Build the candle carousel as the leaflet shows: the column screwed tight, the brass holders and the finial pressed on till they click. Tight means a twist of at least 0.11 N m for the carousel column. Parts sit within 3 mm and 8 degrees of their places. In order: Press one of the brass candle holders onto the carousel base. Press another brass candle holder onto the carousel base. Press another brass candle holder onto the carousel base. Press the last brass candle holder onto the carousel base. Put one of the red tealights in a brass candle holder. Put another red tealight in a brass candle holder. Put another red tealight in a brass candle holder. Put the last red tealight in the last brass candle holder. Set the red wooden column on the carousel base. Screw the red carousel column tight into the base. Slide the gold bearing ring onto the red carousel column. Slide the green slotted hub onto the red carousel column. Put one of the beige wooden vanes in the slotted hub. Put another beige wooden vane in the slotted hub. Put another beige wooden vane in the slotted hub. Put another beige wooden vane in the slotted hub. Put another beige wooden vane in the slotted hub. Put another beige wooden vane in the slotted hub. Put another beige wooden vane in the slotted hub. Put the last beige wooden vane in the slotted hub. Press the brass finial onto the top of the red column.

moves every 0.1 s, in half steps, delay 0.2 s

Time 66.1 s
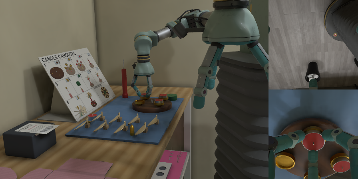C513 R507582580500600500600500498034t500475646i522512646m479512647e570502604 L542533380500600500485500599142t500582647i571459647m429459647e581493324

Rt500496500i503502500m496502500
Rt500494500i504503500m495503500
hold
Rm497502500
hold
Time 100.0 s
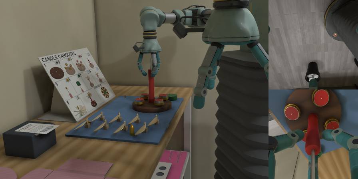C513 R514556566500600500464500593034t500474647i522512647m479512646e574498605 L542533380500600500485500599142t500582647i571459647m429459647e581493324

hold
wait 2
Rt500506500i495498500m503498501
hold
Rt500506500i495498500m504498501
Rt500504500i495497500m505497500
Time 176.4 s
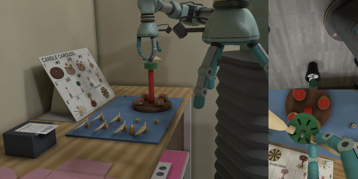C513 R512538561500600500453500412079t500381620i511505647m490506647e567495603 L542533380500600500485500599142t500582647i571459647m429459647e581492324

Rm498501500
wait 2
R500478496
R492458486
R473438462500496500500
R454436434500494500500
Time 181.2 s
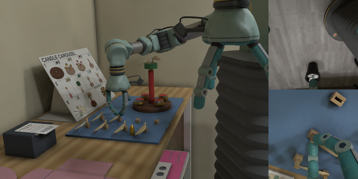C513 R481585522500600500470500405075t500381620i507504647m492504647e530522572 L542533380500600500485500599142t500582647i571459647m429459647e581492324

R502402501500498500500
R501372503500496500500
R503350503500492500500
R505340504500488500500
R508338507500480500500
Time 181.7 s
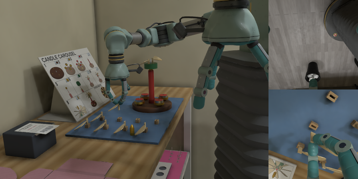C513 R480571522500600500471500404075t500381620i507504647m492504647e529514573 L542533380500600500485500599142t500582647i571459647m429459647e581492324

R511338510500470500500
R516350521501448498500
R521374529501422498500
R527412538501396498500
R529450543500382500500
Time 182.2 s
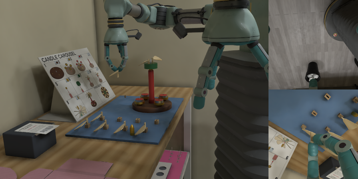C513 R482539523499600500487500401075t500381620i507504647m492504647e528495575 L542533380500600500485500599142t500582647i571459647m429459647e581492324

R532478546500376500500
R532490546500374500500
R532494546500372500500
R530494545500372500500
R531494543500372500500
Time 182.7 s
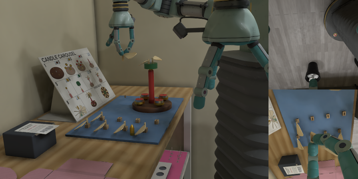C513 R487527532500600500562500422075t500381620i507504647m492504647e535484581 L542533380500600500485500599142t500582647i571459647m429459647e581492324

R533494544500372500500
R533492544500372500500
R532494546500374500500
R532492546500374500500
R532494546500374500500
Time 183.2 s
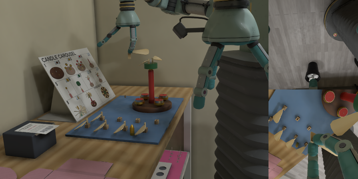C513 R493526541500600500600500502075t500381620i507504647m492504647e544481589 L542533380500600500485500599142t500582647i571459647m429459647e581492324

R533492544500372500500
R531494543500372500500
R531494543500372500500
R530494545500372500500
R533492544500372500500
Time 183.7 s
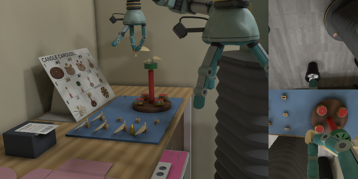C513 R499526551500600500560500580075t500381620i507504647m492504647e553481594 L542533380500600500485500599142t500582647i571459647m429459647e581492324

R532492546500372500500
R533494544500372500500
R531494543500372500500
R531504543500376500500
R530518541502382501500
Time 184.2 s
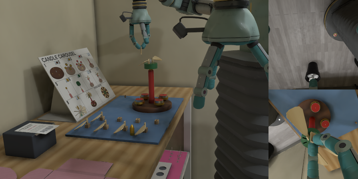C513 R505525560500600500473500596075t500381620i507504647m492504647e562482599 L542533380500600500485500599142t500582647i571459647m429459647e581492324

R524536532502404501500
R516548521502438501500
R509546510501470498500
hold
hold
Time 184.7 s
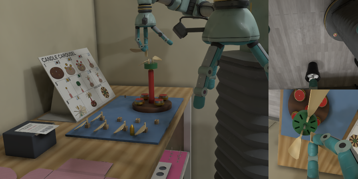C513 R510529568499600500414500551075t500381620i507504647m492504647e569487603 L542533380500600500485500599142t500582647i571459647m429459647e581492324

hold
hold
hold
R501502498499498502500
R500506496499496502500
R501510496
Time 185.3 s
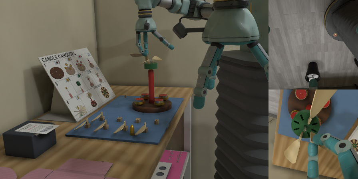C513 R510533568500600500412500547075t500381620i507504647m492504647e570489603 L542533380500600500485500599142t500582647i571459647m429459647e581492324

R501510498
R503508499
R502508501
hold
hold
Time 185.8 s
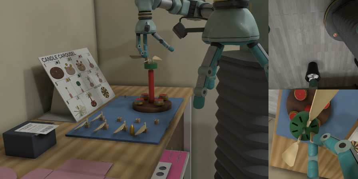C513 R510536568500600500411500546075t500381620i507504647m492504647e570489603 L542533380500600500485500599142t500582647i571459647m429459647e581492324

R503498499
hold
hold
hold
hold
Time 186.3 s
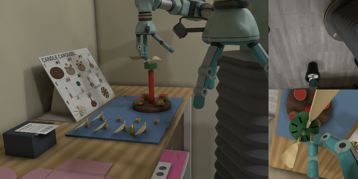C513 R510537568500600500411500546075t500381620i507504647m492504647e570490603 L542533380500600500485500599142t500582647i571459647m429459647e581492324

hold
hold
R503506497
R503514497
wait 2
R503500499
hold
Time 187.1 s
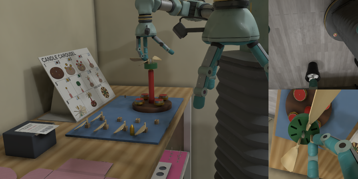C513 R510539568500600500411500546075t500381620i507504647m492504647e570490603 L542533380500600500485500599142t500582647i571459647m429459647e581492324

hold
hold
Ri503502500m497502500
hold
Rm497502500
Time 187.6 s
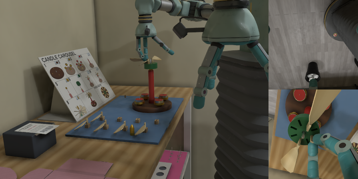C513 R510539568500600500411500546075t500381620i507504647m492504647e570490603 L542533380500600500485500599142t500582647i571459647m429459647e581492324

Ri503502500m497502500
Ri503502500m497502500
Ri503502500
hold
hold
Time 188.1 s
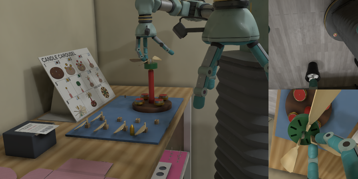C513 R510539568500600500411500546081t500381620i512506647m488507647e570490603 L542533380500600500485500599142t500582647i571459647m429459647e581492324

hold
R497476501
R490458503500508500500
R477446494500538500500
R466456483500574500500e458460480
R458476470500606500500
R454496462500622500500
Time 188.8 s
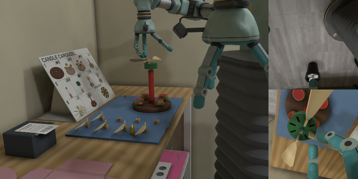C513 R508534568500600500413500550083t500381620i513507647m487507647e569488603 L542533380500600500485500599142t500582647i571459647m429459647e581492324

R456510458500630500500
R456516456500632500500
R458516459500632500500
R458516459500632500500
R458516459499632502500
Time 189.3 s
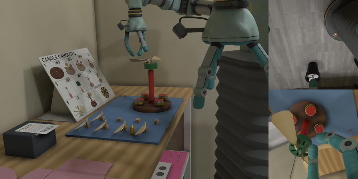C513 R499533561500600500479500598083t500381620i513507647m487507647e558483598 L542533380500600500485500599142t500582647i571459647m429459647e581492324

R456516456501632503500
R456516456501632503500e447502465
R456516456500634500500
R458518459500634500500
R458516459499634502500
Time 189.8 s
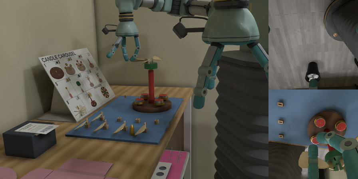C513 R490537552500600500567500575084t500381620i513507647m487507647e548484592 L542533380500600500485500599142t500582647i571459647m429459647e581492324

R458518459499632502500
R456516458499632502500
R456518456500632500500
R456516456500634500500
R456516456502634501500
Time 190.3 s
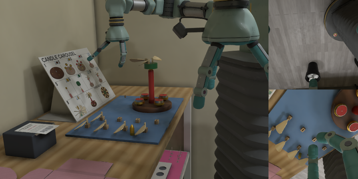C513 R480541543500600500599500489083t500381620i513507647m487507647e538486584 L542533380500600500485500599142t500582647i571459647m429459647e581492324

R458516459500634500500
R458518459500632500500
R458526459499630502500
R460556459501624503500
R464592465502612501500
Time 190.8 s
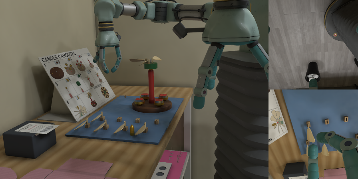C513 R471545534501600500548500412083t500381620i513507647m487507647e528491575 L542533380500600500485500599142t500582647i571459647m429459647e581492324

R474630473500586500500
R483648483500558500500
R493646491499532502500
R499630497
R502596501
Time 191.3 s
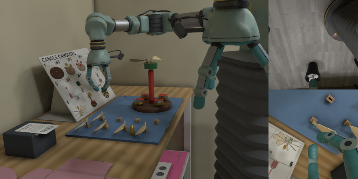C513 R463564527501600500477500403083t500381620i513507647m487507647e522505566 L542533379500600500485500599142t500582647i571459647m429459647e581492324

R504564501
R503532499
hold
hold
hold
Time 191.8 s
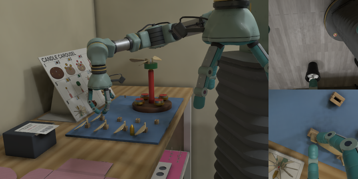C513 R463585527500600500471500404083t500381620i513507647m487507647e523517564 L542533380500600500485500599142t500582647i571459647m429459647e581492324

hold
R504498501500502500500
R503498503500504500500
hold
hold
hold
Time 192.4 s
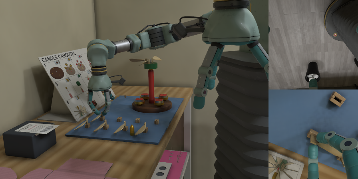C513 R463585527500600500470500405083t500381620i513507647m487507647e523517564 L542533380500600500485500599142t500582647i571459647m429459647e581492324

Ri497498500m503498500
hold
hold
Ri497498500m503498500
Ri496498500m504498500
hold
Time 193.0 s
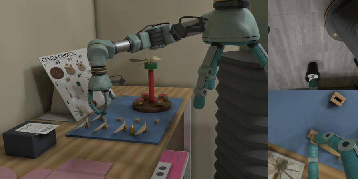C513 R463585527500600500470500405079t500381620i511506647m490506647e523517564 L542533380500600500485500599142t500582647i571459647m429459647e581492324

hold
Ri497499499m503499499
Ri495499498m504499498
Ri495499497m504500498
hold
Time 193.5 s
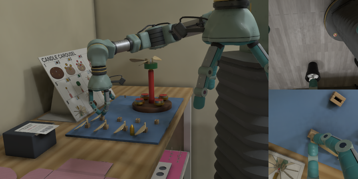C513 R463585527500600500470500405076t500381620i508504648m492504648e523517564 L542533380500600500485500599142t500582647i571459647m429459647e581492324

Ri495500497
Ri494500498m505501498
hold
R502492501
R502482501
